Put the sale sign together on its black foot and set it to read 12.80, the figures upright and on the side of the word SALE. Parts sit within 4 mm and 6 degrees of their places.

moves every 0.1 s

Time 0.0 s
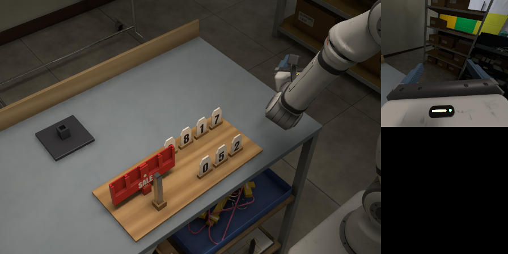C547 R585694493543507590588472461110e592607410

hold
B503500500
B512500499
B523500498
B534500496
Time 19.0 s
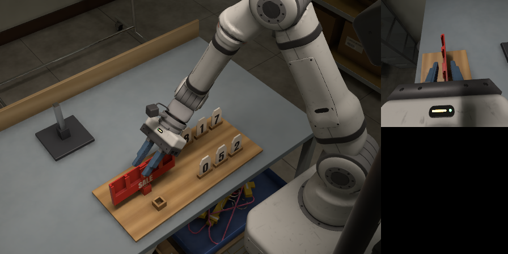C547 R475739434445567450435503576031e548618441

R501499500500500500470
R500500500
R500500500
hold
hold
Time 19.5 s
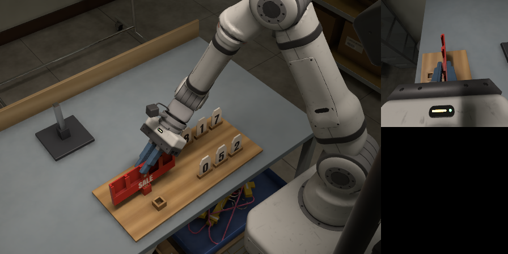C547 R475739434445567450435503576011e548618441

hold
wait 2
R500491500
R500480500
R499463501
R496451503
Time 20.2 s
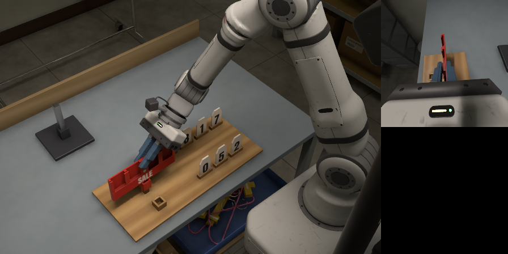C547 R475732435445567450435503576011e553614438

R486448511
R476455519
R464468528500501500500
R457480534
R454487536
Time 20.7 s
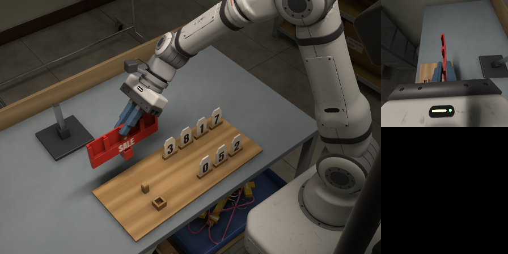C547 R461712445445568451435503576011e556613437

R453489536
R454489536500501501500
R454489536500502501500
R454490537
R453490536
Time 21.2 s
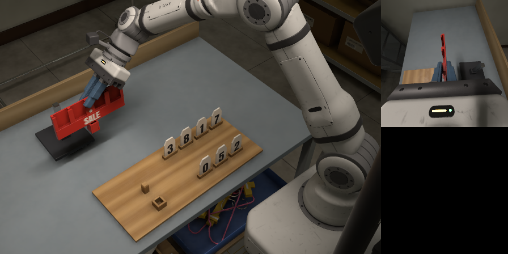C547 R438707464445567451436503577011e541624448

R453490536
R454490536500501501500
R456490534
R461492531
R472498521500501501500
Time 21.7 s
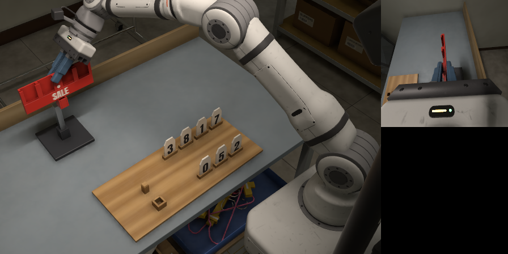C547 R416703481445568451437503577011e525644459

R484504512
R494504504
hold
hold
hold
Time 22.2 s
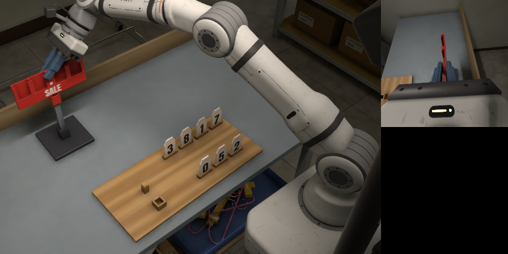C547 R412705485444567452437503578011e522650462

hold
R500501500
R500504500
R499506500
R499506500
R500505500
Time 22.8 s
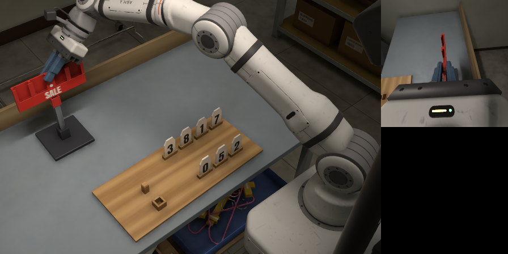C547 R411707485444567452437503578011e522651462

R501505500
R501504500
hold
hold
hold
R500505500
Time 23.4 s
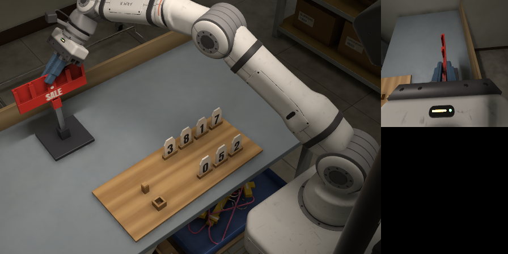C547 R411709485444567452437503578011e521651462

R500511500
R500515500
R500514500500500500520
R501508500
hold
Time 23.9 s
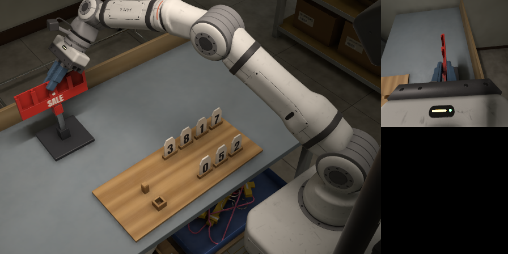C547 R411714485444567452437503578011e521653463

hold
R500500499
hold
hold
hold
R502491502
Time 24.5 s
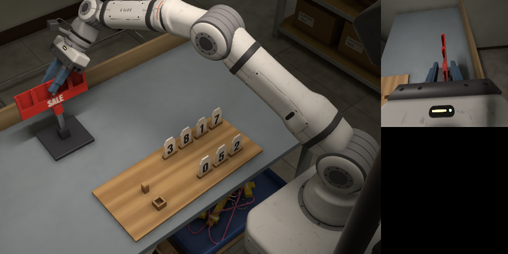C547 R411715484444567452437503578031e521653463

R506482504500500500492
R516472504
R526472502
R538485495
R547504488
